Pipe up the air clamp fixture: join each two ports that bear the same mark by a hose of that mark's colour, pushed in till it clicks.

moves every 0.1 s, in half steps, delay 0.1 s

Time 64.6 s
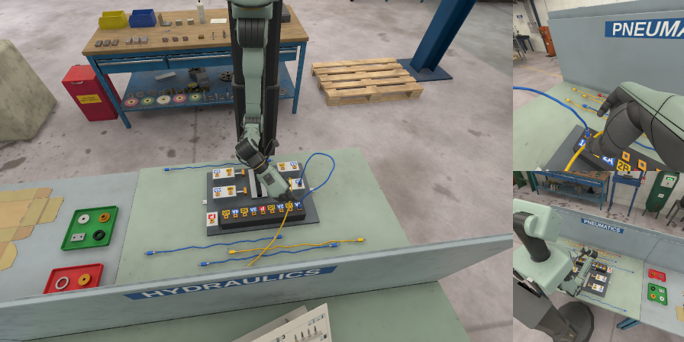C552 R534708386555582517530500405032t519521649i520592650m508552589r486548580e493699481

R476498467494494513500
R464498446491490521500
R453500435490488528500
R447496427486486533500
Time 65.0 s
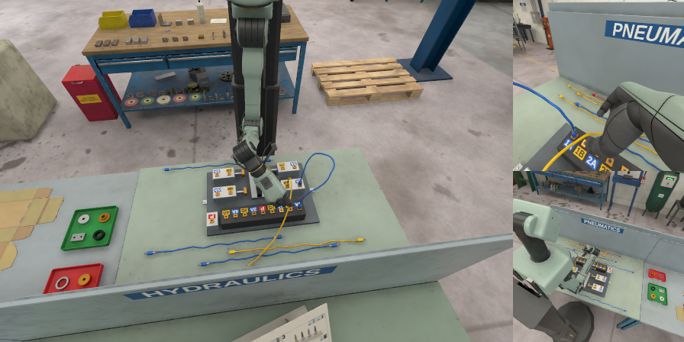C552 R526708375541590515537499407032t519521649i520592650m508552589r486548580e492697469

R442496420483484536500
R441498417481484536500
R440498419479484535500
R439498418479484535500
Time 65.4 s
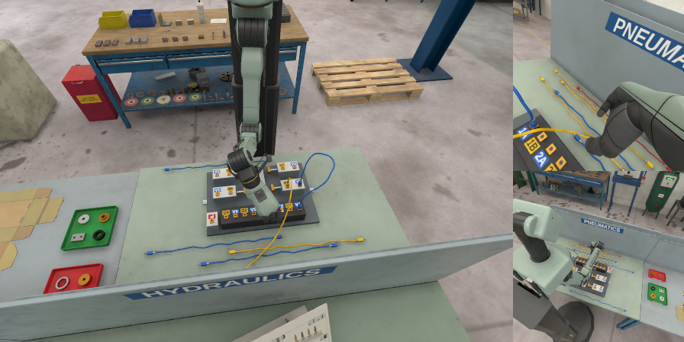C552 R511708356514599506549498413032t519521649i520592650m508552589r486548580e490691454

R437498419477484533500
R439500420475484534500
R440504422475484534500
R445516425472484534500
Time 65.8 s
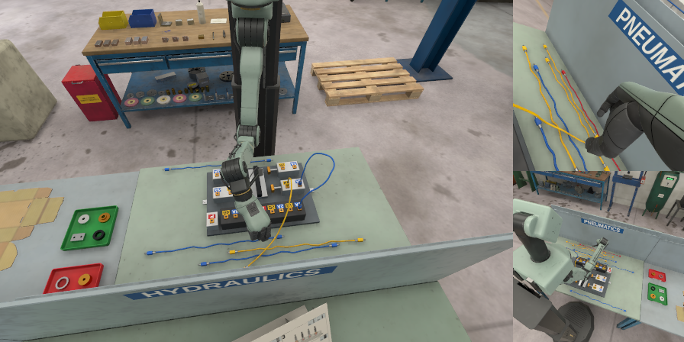C552 R498708340492599492559498419032t519521649i520592650m508552589r486548580e489686445

R453534432470484533500
R469568453470484530500
R483594470470486527500
R493598481475490521500
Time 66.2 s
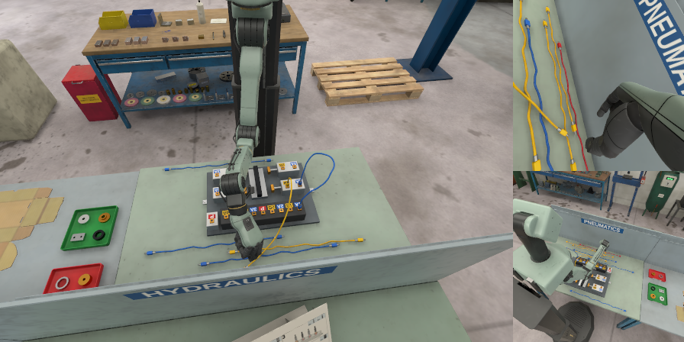C552 R488721325470590467570497429032t519521649i520592650m508552589r486548580e489687446

R497584485482492516500
R499564492487494510500
R500544497
R500524500497500500500
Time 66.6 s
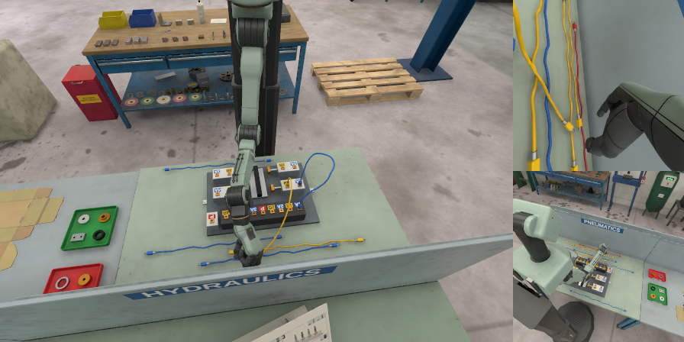C552 R487734322465584458573497432032t519521649i520592650m508552589r486548580e489688449

R502508501
hold
hold
hold
R496528505t500504500i500496500
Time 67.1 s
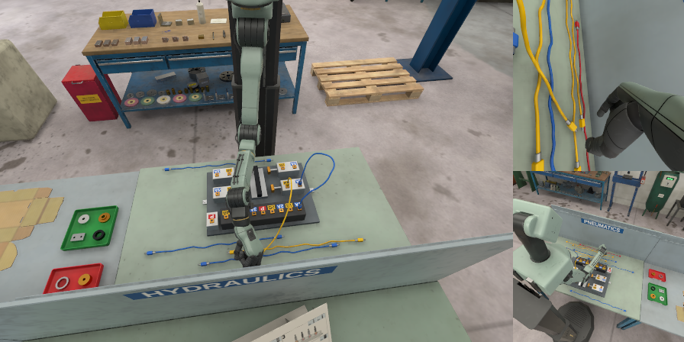C552 R487736322465583457573496432032t519521649i520592650m508552589r486548580e490689450

R489556509499500502500t500508500i500492500
R490562512t500510500i500490500
R492554509t500507500i500496500
R496544505t501511498i502488497m500500499r500500499
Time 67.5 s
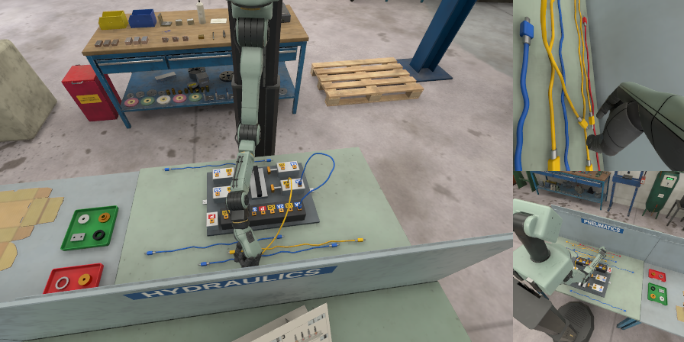C552 R485747324464583457573496432020t519529649i520583650m508552589r486548580e489689451

R503532500t500499500i500497500m499500501r501500500
R507520495t500500501i500500501
R508512494t500503500i500497500m500500501
Rt502525492i504477492m500500497r500501497
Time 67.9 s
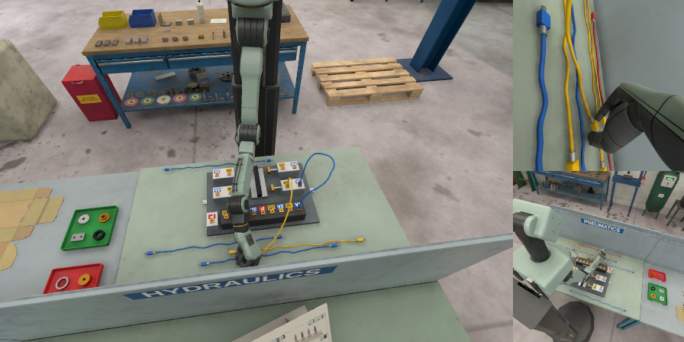C552 R485753323464583457573496432015t519532649i520579650m508552590r487548579e489689450

Rt505541483i507462483m500500496r500500496
R501502498t504529489i505474489m500500496
Rt501491503i498510503m500500503r499500503
Rt502489503i498512504m500500503
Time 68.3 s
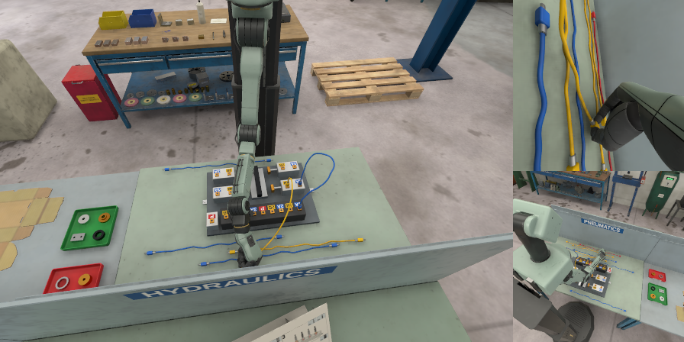C552 R486754323464583457573496432000t518543646i522569647m508552586r487548576e489689449

Rt503508498i501495499m500500502r500500502
Rt504531489i505470488m500500497r500500497
Rt507547477i509455476m500500496
Rm500500496r500500496
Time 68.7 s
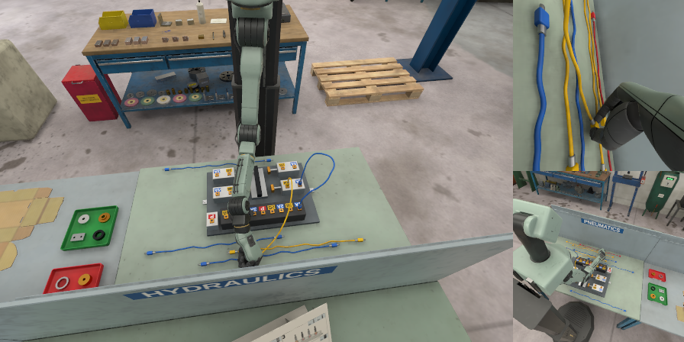C552 R486753322464582456573495432000t518545646i530569649m508552587r487548577e489688449

Rm500500496r500500497
R498506499t515538480i505462477m500500496r500500497
Rm500500496r500501497
Rm500500496r500501497
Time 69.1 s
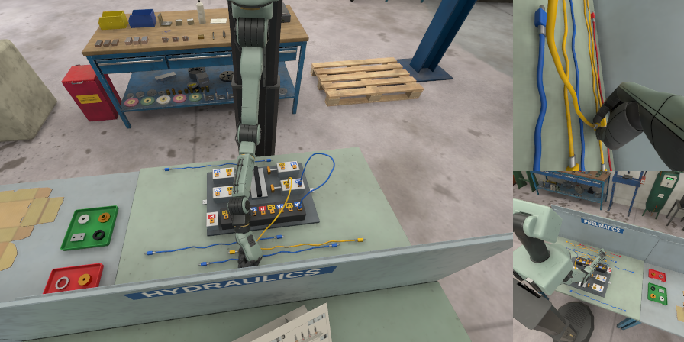C552 R486754323464583457573496432000t508548645i523568648m508552582r486548573e489689449

Rt518537481i507463479m500500496r500501497
Rt518536482i507464480r500501497
Rt517535483i506465481m500501498r500501497
Rt514528489i505471486
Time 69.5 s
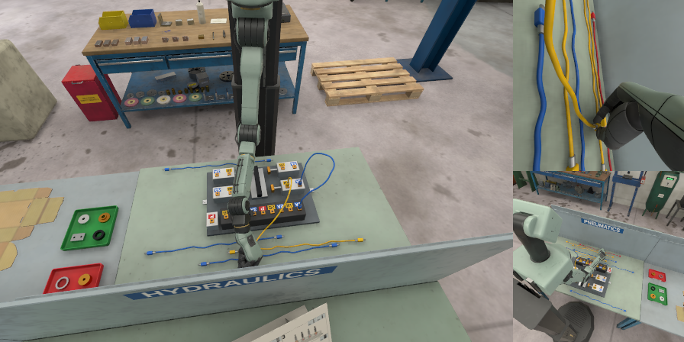C552 R486754323464583457573496432000t507547645i523568648m508552577r486550569e489688449

Rt506511497i502488496r500500501
R498502499t500500499i500500499m500499501r500499502
R498500499t500500499i500501500
R500498500
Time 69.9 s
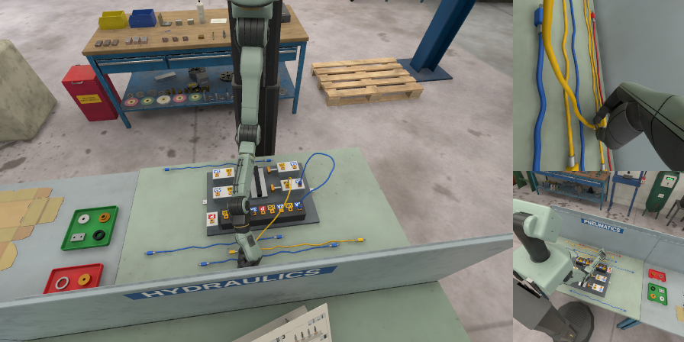C552 R486754323464583457573496432000t507545645i523569648m508553577r486550570e489688449

R500488500t501501500i500501500
R500476500t501499500i500502499
R500462500t504492501i499507500m500500502r500500503
R500452500t509483503i497514501m500500506r500499506
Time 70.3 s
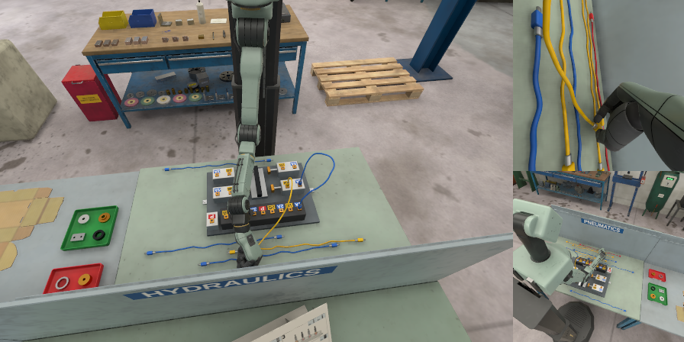C552 R486750323464583457573496432000t507544645i523572648m508552578r486549570e489689450

R500450500t510482503i497517501m500500507r500499507
R500454500t507485502i498515501m500500508r500499506
R498462499t503491501i499509501m500500506
R498474499t502495501r500500502
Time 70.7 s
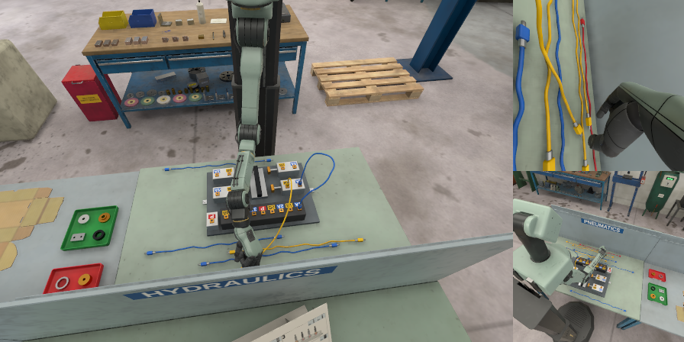C552 R486739323464583457573496432028t518524648i520591650m508552586r486548578e489689451

R500486500i500501500
R500494500t501499500i500498500m500501501
hold
hold
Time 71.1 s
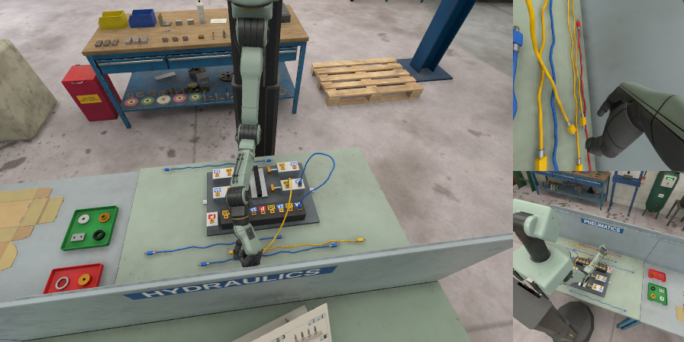C552 R486737323464583457573496432033t519521649i519592650m508552589r486548579e489689451

hold
R493528502501510498500t500503500i500496500
R486554504503520497500t500507500i500493500
R486560507503520497500t500510500i500490500
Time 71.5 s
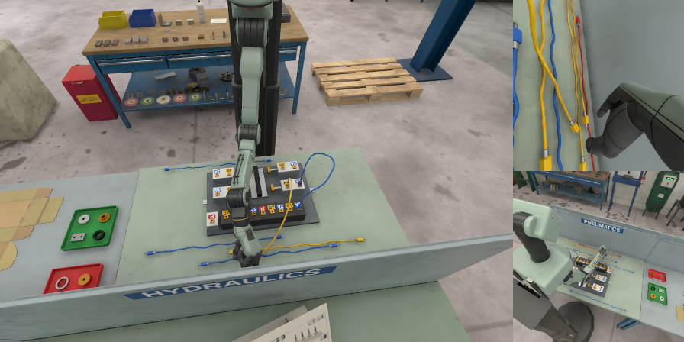C552 R484743323462584461568496426028t519523649i520588650m508553589r486548579e490689451

R488554505503516497500t500511500i501489500
R493544502501510498500t500510500i501489500
R498532499t500510500i501489500
R504522495t500510500i501494500
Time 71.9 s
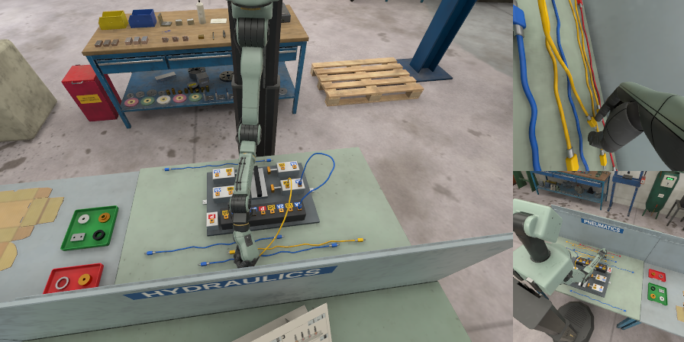C552 R483752324460584464562495421009t519536649i521575650m508553589r486548579e490689450

R507520495t500503500
R504520498t500503500i500501500
Rt501503499i501494499
Rt501507498i501491498m500500498r500500499
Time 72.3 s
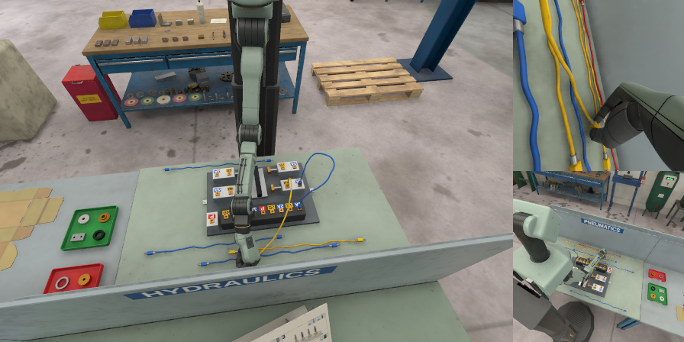C552 R484754323460585464562496421003t518541649i521572650m508553590r486548579e490688449

Rt502508497i502490497m500500497r500501497
Rt502509498i502489497m500500496
Rt501509498i502489497r500501497
Rt501510497i502488496m500500497
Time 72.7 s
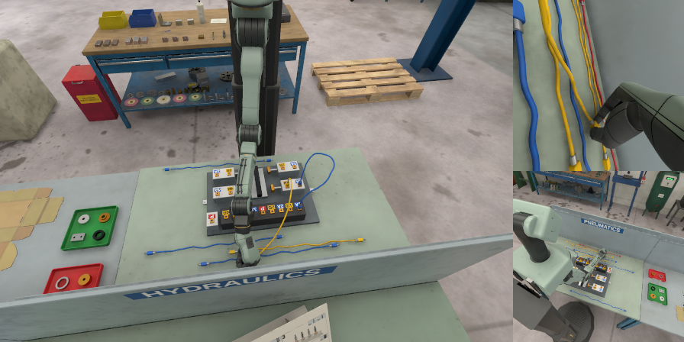C552 R484754323460584464562496421000t519542648i522570650m508553586r486549576e490688449

Rt501512497i502487496r500500498
Rt501513496i502486495m500500498r500500498
Rt502514496i503485495m500500498
R499500502t502515495i503484494r500500498
R499484502504500498500t502516495i503483494
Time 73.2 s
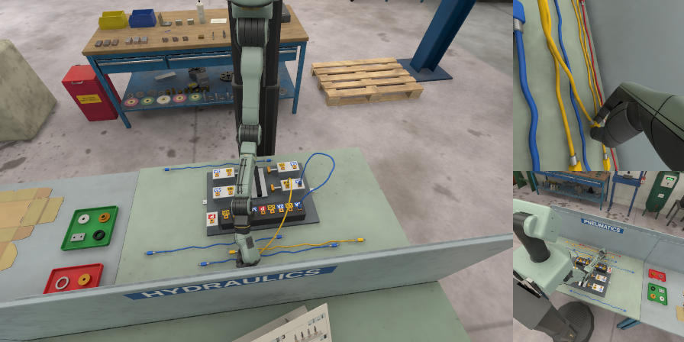C552 R483753323460585464562496421000t519543648i522570650m508553582r486549573e490688449

R500462500504500495500t502517494i502482493
R503432500509502489500t503518494i503481493m500500499
R505412507515502482500t503519494i503480493m500500498r500501499
R506398508522502474500t503520493i503479492m500500497r500501498
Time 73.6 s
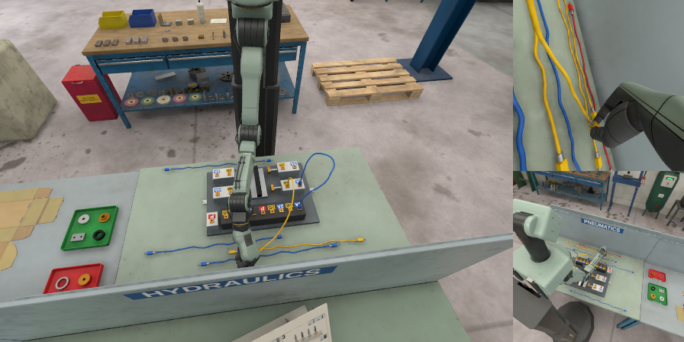C552 R484740324467590470561496421000t518543648i522570650m508553581r486550572e489688448

R510396513528504466500t503521493i503479492
R514398517530504460500t503522492i504478491
R519408524532504459500i504477490
R535436542532504459500t504523491i504476490
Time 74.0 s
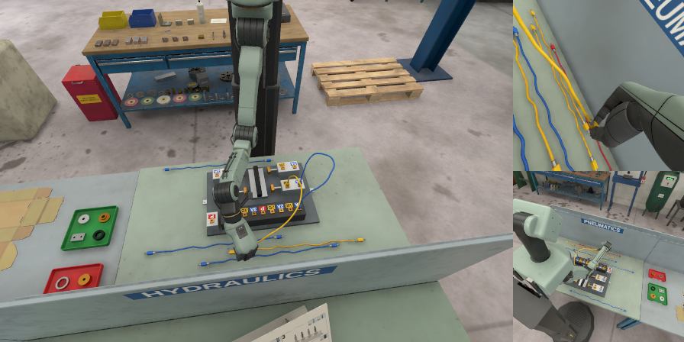C552 R489719329493599491557497418000t518543648i521569650m508553579r486550570e484682439

R550468562532504459500t504525491i504475490
R562490575529504459500t505526490i505475489
R567498579529504459500i505473488
R567502579530504458500t504527489i505472488
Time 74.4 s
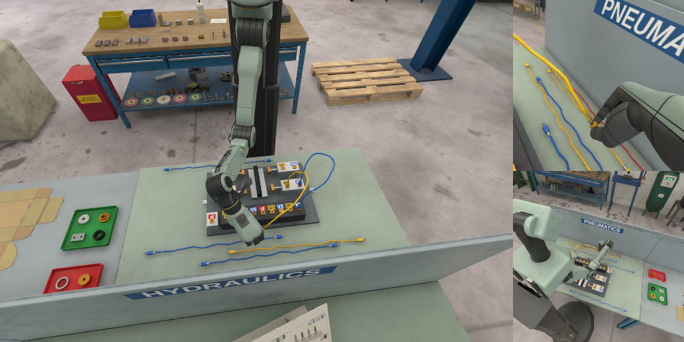C552 R503715345523596512554498416000t518543648i521569650m508553579r486550570e484684443

R566504581529504456500t505528488i506472487
R566506581529506456500t505529488i504471486m500500499r500500499
R567506582529506456500
R567508582527504458500t506530487i506469485
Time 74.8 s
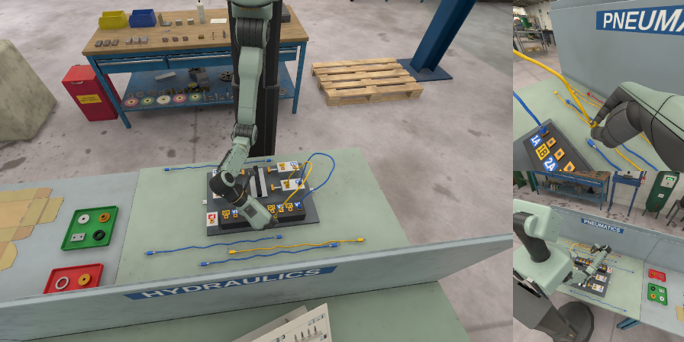C552 R519715364553580529550499413000t518543648i522569650m508553579r486550570e486690454

R567514579526504456500t506532486r500501499
R557530566521504463500i506468484m500500499
R543546551516502472500t507533485i506467483
R524548530511502483500t507532486i506468484m500501499
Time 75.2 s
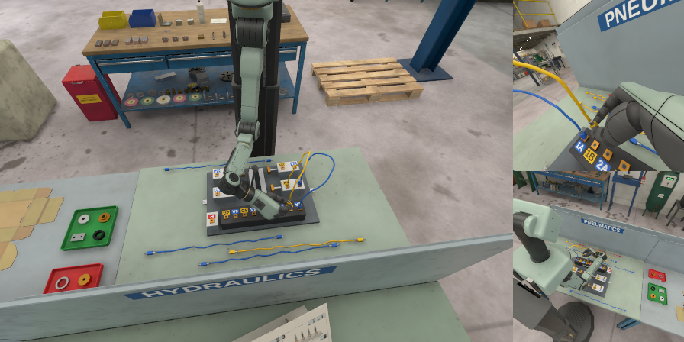C552 R532721379572557539547500412000t518544648i522569650m508553578r486551569e488696466

R507542511t506526490i504473488m500501498r500500498
R502524501t505520493i503479492m500501498r500501498
Rt505517494i502482493
hold
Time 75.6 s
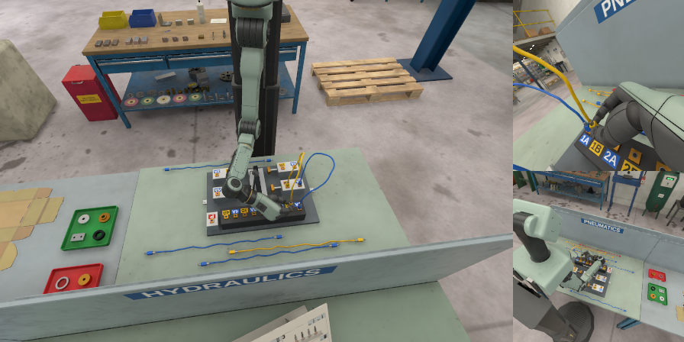C552 R533726380574554540547500412000t518543648i522570650m508554576r486552567e489696468

hold
hold
hold
hold
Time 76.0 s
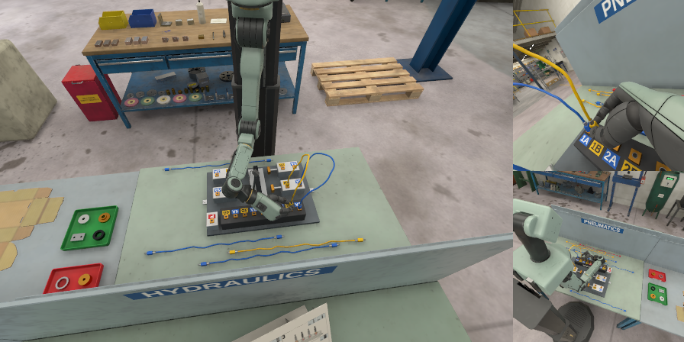C552 R533726380574554539547501412000t519543648i522570650m508554576r486552567e489696468

hold
R501514498503500500500
R501526498504500501500
R501522498504500501500
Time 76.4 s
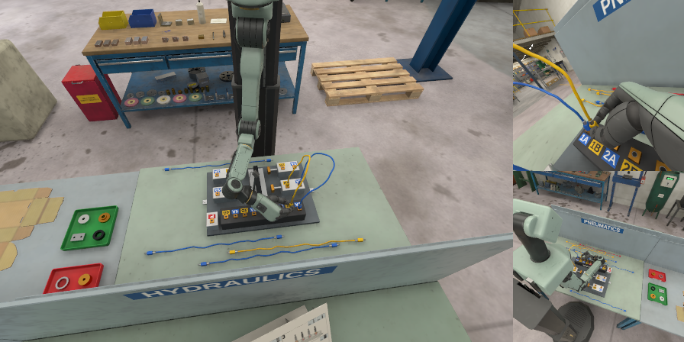C552 R533729380574554540547502412000t519543648i522570650m508554576r486552567e489696467

R500514500
R500514503
R502516504
R502514504t503521492i504478491
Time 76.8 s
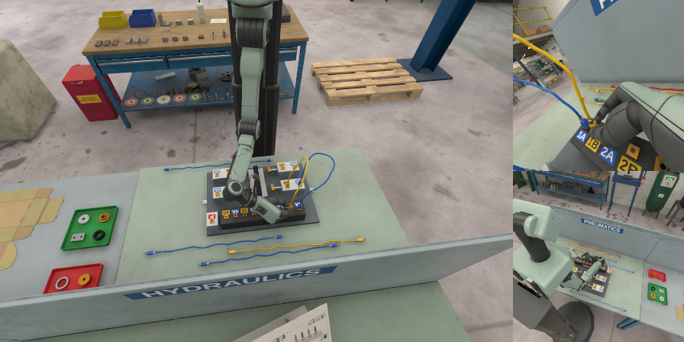C552 R533731380574553541547503412000t521543648i522570650m508554576r486552567e489696466

Rt502525491i504474489
R502510504t502528488i504471486
Rt502532486i503467483
Rt503535484i504464481
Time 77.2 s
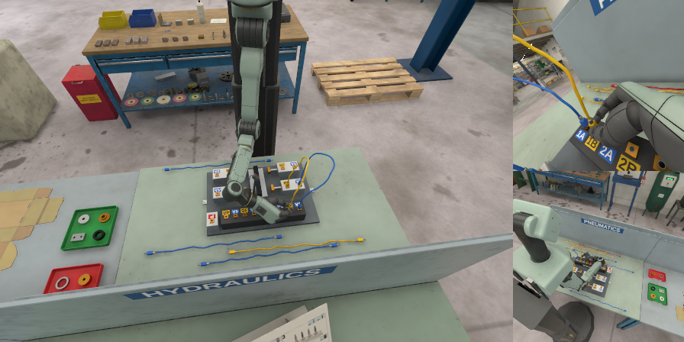C552 R533732380574553541547503412000t520543648i523569650m508554576r486552567e489696466

Rt505537482i507463480
hold
Rt505537483
R503514505
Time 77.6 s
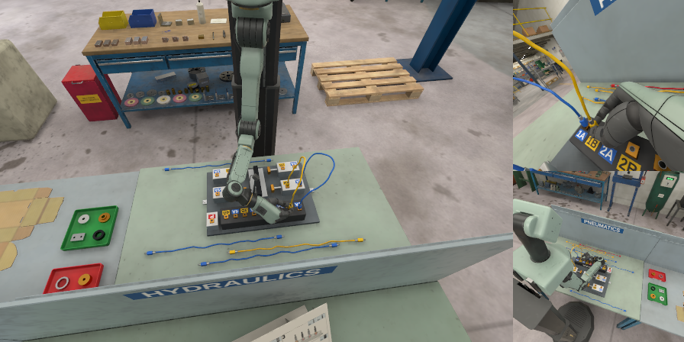C552 R533732380574553541547503412000t520543648i522569650m508554576r486552567e489696466

R502522510
R503526513
R503528515
R507528516
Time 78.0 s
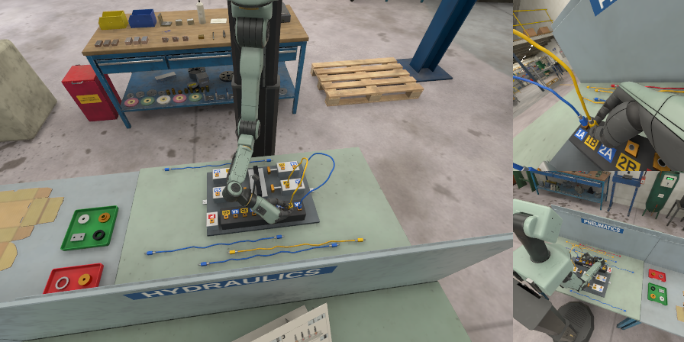C552 R533733380575553540546501411000t521544648i522569650m508554576r486552567e489696467

R510528513
R509528511
R508524509
R504522511
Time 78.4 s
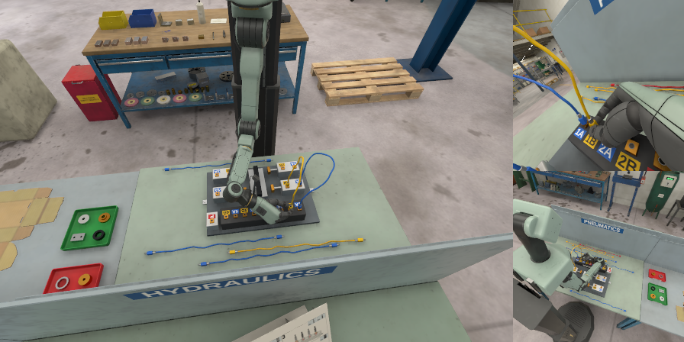C552 R533734380575553540546502411000t522544648i522569650m508554576r486552567e489696467

R500524513
R501524514
R506524515
hold
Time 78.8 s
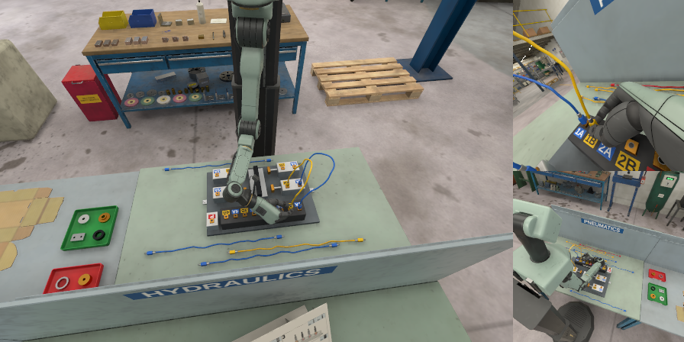C552 R533734380575553540546501411000t522544648i522570650m508554576r486552567e489696467

hold
hold
hold
R502512507
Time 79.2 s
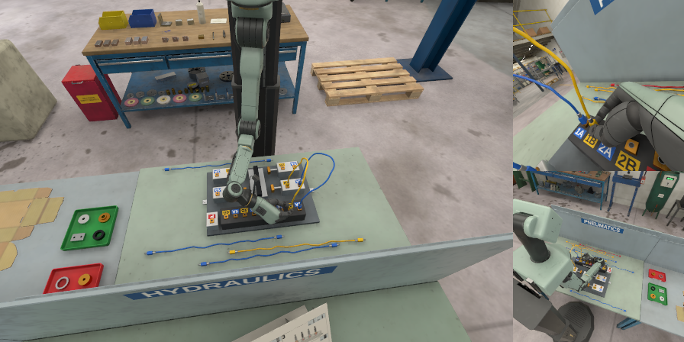C552 R533734380575553540546501411000t522545648i522570650m508554576r486552567e489696467

R500500500
R500498500
R500498500
R499498502
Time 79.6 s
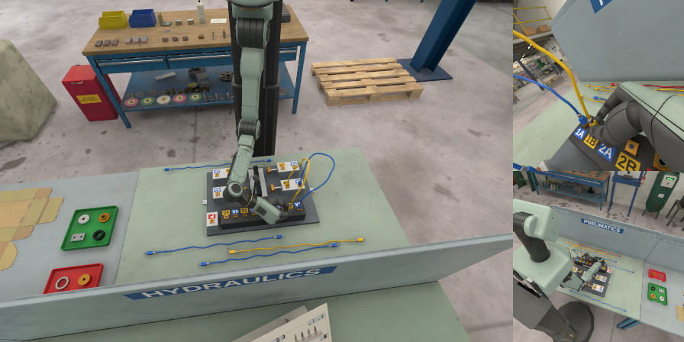C552 R533734380574554541547503412000t521544648i521570650m508554576r486552567e489696467

Rt503531486i506468485
Rt503524491i505474490m500500499r500500499
Rt503526489i505472488
Rt502521492i504477491r499500500
R500500500t501507498i502492498m500500501r500500501
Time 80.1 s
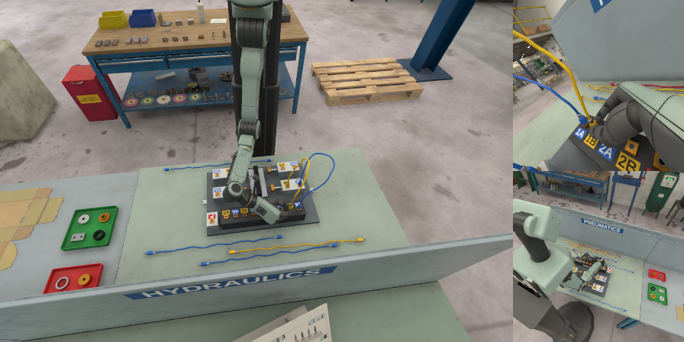C552 R533734380574554541547503412000t521544648i522571650m508554575r486552566e489696467

R498502499t500499500i500500499m500500501
R496498499
R494494498t500500499i500500499
R488486493t500499500i499500500
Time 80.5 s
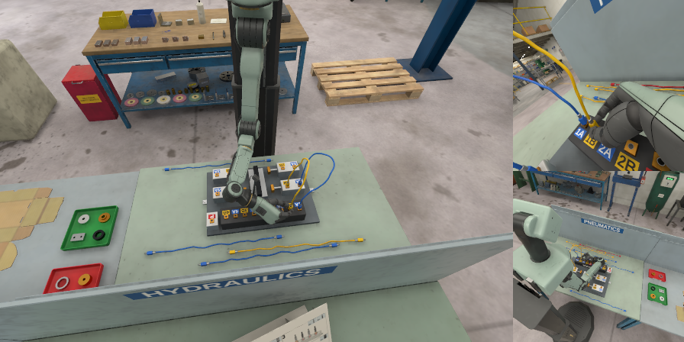C552 R533733380574554541547503412003t521542648i522573650m508554576r486552567e488696466

R481480489t500497500i499502500
R475470487499500502500t499493500i499506500m500498503r500498503
R473456485498500506500t499490500i499509500m500499504r500497507
R472432484494502513500t499489501i499510500m500499509r500497508
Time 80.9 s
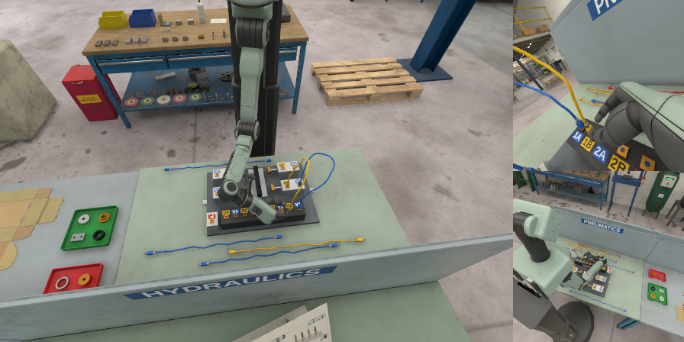C552 R527726377573555540546503411011t520536648i520578650m508553578r486550570e487695464

R469412482489504519500t500489501i499511500m500501506r500498508
R472398484487504525500t500489500i499511500m500500503
R475392487484504528500t500492500i500507500m499500503r500500504
R462404476482504534500i500503500m499499505
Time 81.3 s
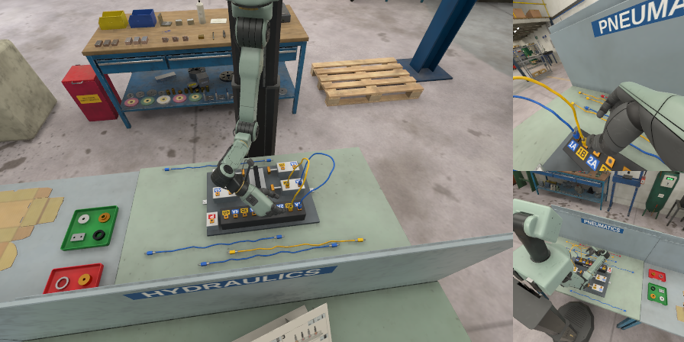C552 R520705373562572531542502409030t520523649i519591650m508553584r486548578e486694461

R443426463481506539500
R422456450484506538500
R410482443485506537500m500500501
R404496441483506536500
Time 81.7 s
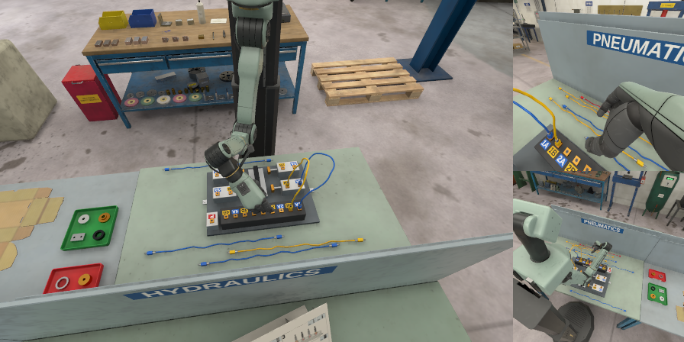C552 R506695364542589519538501407032t519521649i520592650m508552589r486549580e484690453

R404498441483506536500
R404500441484508538500
R405500439485508540500
R405502439486508538500
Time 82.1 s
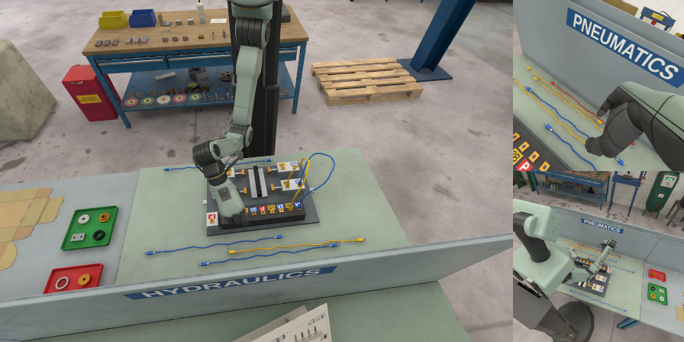C552 R480695349513599504531500405032t519521649i520592650m508552589r486549580e478684443

R405502439485508540500
R405506439485508540500
R407512440487508541500
R426546451487508544500
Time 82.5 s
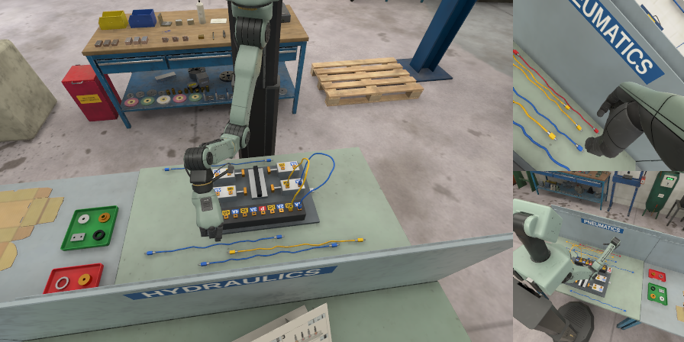C552 R458696335484599495525499403032t519521649i520592650m508552589r486549580e476680438

R449584465486508545500
R470612477487508544500
R483620486488508539500
R489618491490506534500
